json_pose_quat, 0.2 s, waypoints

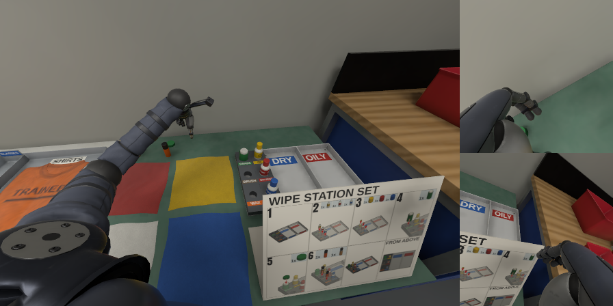R 390 -290 332, 0 0 -100, 100 0 0, 96, tips 15 -12 123, 21 106 124, 4 106 125, -13 107 122, -28 104 102. L 605 439 125, 0 0 -100, -78 -63 0, 55, tips 15 -11 125, 24 -82 125, 7 -82 125, -10 -40 66, -22 -39 60. Base. Head 24 44. Camera 125 33 566, 66 29 -69, 41 -91 0
{"right": {"position": [0.390, -0.290, 0.332], "rotation": [0.000, -0.707, -0.707, 0.000], "gripper": 0.096, "thumb": [0.015, -0.012, 0.123], "index": [0.021, 0.106, 0.124], "middle": [0.004, 0.106, 0.125], "ring": [-0.013, 0.107, 0.122], "little": [-0.028, 0.104, 0.102]}, "left": {"position": [0.605, 0.439, 0.125], "rotation": [0.002, 0.902, -0.432, -0.001], "gripper": 0.055, "thumb": [0.015, -0.011, 0.125], "index": [0.024, -0.082, 0.125], "middle": [0.007, -0.082, 0.125], "ring": [-0.010, -0.040, 0.066], "little": [-0.022, -0.039, 0.060]}, "base": [0.000, 0.000, 0.000], "head": [0.419, 0.767]}

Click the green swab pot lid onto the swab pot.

{"left": {"position": [0.601, 0.484, 0.124], "rotation": [0.001, 0.916, -0.402, -0.002], "gripper": 0.056, "middle": [0.007, -0.081, 0.125]}, "head": [0.417, 0.767]}
